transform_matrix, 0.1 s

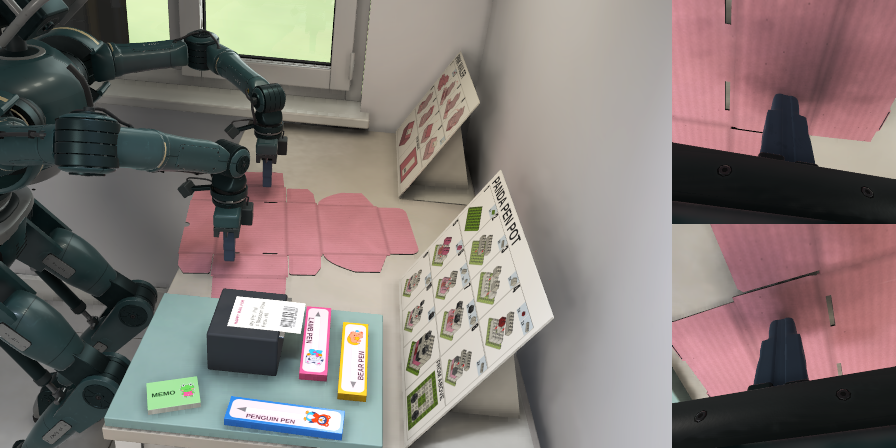R 457 -188 809, 0 1 -100, -1 100 1, 0. L 511 130 812, 1 0 -100, 0 100 0, 0. Base. Camera 587 -1276 1534, 6 86 -51, 100 -2 8
right matrix: -1.000 -0.009 -0.003 0.457 -0.009 1.000 0.010 -0.188 0.003 0.010 -1.000 0.809; gripper: 0.000
left matrix: -1.000 0.001 0.005 0.511 0.001 1.000 -0.002 0.130 -0.005 -0.002 -1.000 0.812; gripper: 0.000
base: 0.000 0.000 0.000

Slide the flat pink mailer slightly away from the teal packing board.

right matrix: -1.000 -0.009 -0.002 0.457 -0.009 1.000 0.010 -0.188 0.002 0.010 -1.000 0.785
left matrix: -1.000 0.002 0.004 0.510 0.002 1.000 -0.002 0.130 -0.004 -0.002 -1.000 0.790
